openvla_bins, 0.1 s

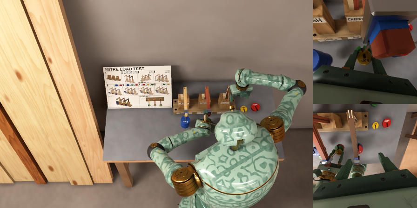R 460 -32 1882, 9 52 85, 98 -20 2, 78. L 306 108 2027, 25 -15 96, 94 29 -20, 43. Base. Camera 1961, -5 -48 -87

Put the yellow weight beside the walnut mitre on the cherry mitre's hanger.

128 128 128 128 128 128 182 128 125 130 128 128 128 76 128 128 128
